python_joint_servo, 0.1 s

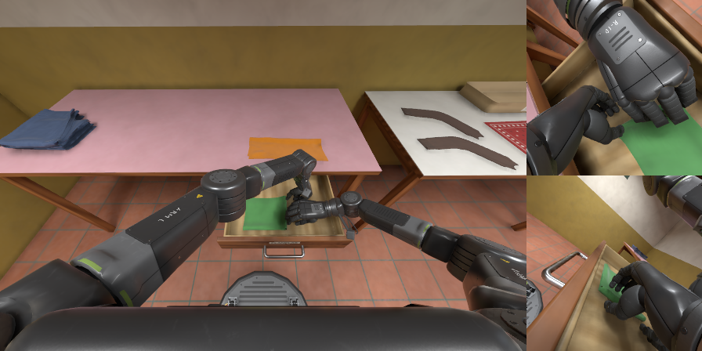R joints 34 48 -70 84 137 -48 -107, 349 -121 751, 0 50 -87, -1 87 50, 27, tips 15 26 125, 21 67 125, 4 68 125, -12 68 121, -28 69 109. L joints 64 -21 -92 29 75 -66 -38, 452 -126 751, 0 50 -86, -1 86 50, 26, tips 15 -26 125, 21 -67 126, 4 -67 126, -12 -68 122, -28 -70 109. Torso joints 329. Base. Head 0 52. Camera 76 -3 1413, 61 0 -80, 0 -100 0
right.servo_j([0.587, 0.842, -1.218, 1.466, 2.397, -0.832, -1.868])
right.gripper.move(0.027)
right.move_thumb(0.015, 0.026, 0.125)
right.move_index(0.021, 0.067, 0.125)
right.move_middle(0.004, 0.068, 0.125)
right.move_ring(-0.012, 0.068, 0.121)
right.move_little(-0.028, 0.069, 0.109)
left.servo_j([1.115, -0.368, -1.608, 0.502, 1.303, -1.157, -0.658])
left.gripper.move(0.026)
left.move_thumb(0.015, -0.026, 0.125)
left.move_index(0.021, -0.067, 0.126)
left.move_middle(0.004, -0.067, 0.126)
left.move_ring(-0.012, -0.068, 0.122)
left.move_little(-0.028, -0.070, 0.109)
torso.move(0.329)
base.move(0.000, 0.000, 0.000)
head.move(0.000, 0.901)

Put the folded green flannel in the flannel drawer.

right.servo_j([0.611, 0.886, -1.217, 1.529, 2.393, -0.826, -1.822])
right.move_index(0.021, 0.068, 0.126)
right.move_middle(0.004, 0.067, 0.125)
right.move_little(-0.028, 0.070, 0.109)
left.servo_j([1.149, -0.345, -1.597, 0.579, 1.300, -1.195, -0.610])
left.move_middle(0.004, -0.068, 0.125)
left.move_ring(-0.013, -0.068, 0.121)
left.move_little(-0.027, -0.069, 0.109)
head.move(0.002, 0.900)
